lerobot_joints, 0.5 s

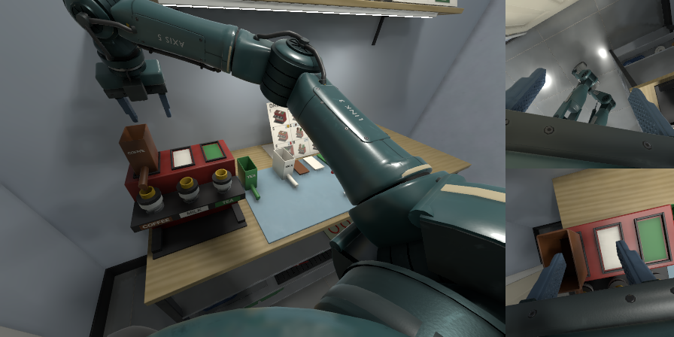R joints 111 13 -87 66 -97 95 63, 600 -75 370, 41 -10 -91, -20 -98 1, 67. L joints 147 78 -116 109 -69 114 -108, 340 400 350, 0 -1 -100, 64 -76 1, 110. Torso joints 389. Base. Head -34 38. Camera 101 -49 529, 65 -44 -62, -56 -83 0
{"right_j1.pos": 111.1, "right_j2.pos": 13.3, "right_j3.pos": -87.0, "right_j4.pos": 66.1, "right_j5.pos": -97.3, "right_j6.pos": 95.2, "right_j7.pos": 62.7, "right_grip.pos": 61, "left_j1.pos": 147.0, "left_j2.pos": 78.4, "left_j3.pos": -116.2, "left_j4.pos": 108.5, "left_j5.pos": -69.1, "left_j6.pos": 114.4, "left_j7.pos": -107.6, "left_grip.pos": 100, "t1.pos": 388.8, "forward.pos": 0.0, "left.pos": 0.0, "turn_left.pos": 0.0, "pan.pos": -34.0, "tilt.pos": 38.0}

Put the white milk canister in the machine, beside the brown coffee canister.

{"right_j1.pos": 108.3, "right_j2.pos": 35.1, "right_j3.pos": -87.8, "right_j4.pos": 83.6, "right_j5.pos": -98.4, "right_j6.pos": 92.5, "right_j7.pos": 58.7, "right_grip.pos": 61, "left_j1.pos": 147.0, "left_j2.pos": 78.4, "left_j3.pos": -116.1, "left_j4.pos": 108.5, "left_j5.pos": -69.1, "left_j6.pos": 114.4, "left_j7.pos": -107.6, "left_grip.pos": 100, "t1.pos": 388.4, "forward.pos": -0.1, "left.pos": -0.1, "turn_left.pos": 0.0, "pan.pos": -33.9, "tilt.pos": 37.9}
